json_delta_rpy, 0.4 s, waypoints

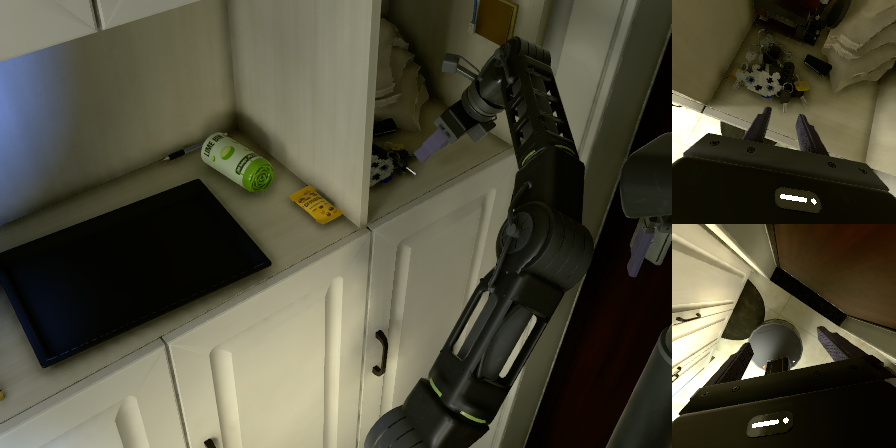R 435 -199 1148, 0 0 -100, 0 -100 0, 110. L 640 192 1203, 31 43 -85, 81 -59 0, 44. Camera -447 264 1985, 74 7 -67, 11 -99 2

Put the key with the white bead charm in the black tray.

{"right": {"position": {"x": -0.9, "y": -0.1, "z": 0.3}}, "left": {"position": {"x": 8.3, "y": 6.2, "z": 1.3}, "rotation": {"roll": -0.1, "pitch": -0.3, "yaw": 0.9}}}
